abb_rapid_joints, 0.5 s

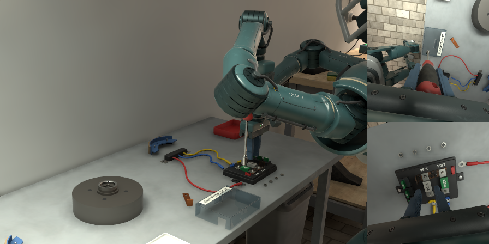R joints 100 15 -110 101 -84 72 -95, 403 -11 67, 0 0 -100, 3 100 0, 28. L joints 129 64 -90 126 -54 107 151, 291 244 311, 0 0 -100, 99 -12 0, 34. Torso joints 347. Base. Camera -286 1294 652, 57 -76 -31, -80 -60 2
T_ROB_R: MoveAbsJ [99.9,15.3,-109.7,101.4,-83.7,71.5,-94.9], vmax, fine, tool0;
T_ROB_R: g_MoveTo 28.4;
T_ROB_L: MoveAbsJ [128.8,64.1,-89.6,126.2,-54.4,107.5,150.7], vmax, fine, tool0;
T_ROB_L: g_MoveTo 33.6;
Set_torso [347.2];
Set_base [0.0,0.0,0.0];

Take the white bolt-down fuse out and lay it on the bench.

T_ROB_R: MoveAbsJ [98.9,15.1,-110.2,101.0,-84.6,70.9,-95.0], vmax, fine, tool0;
T_ROB_L: g_MoveTo 0.0;
Set_base [0.0,0.2,0.0];
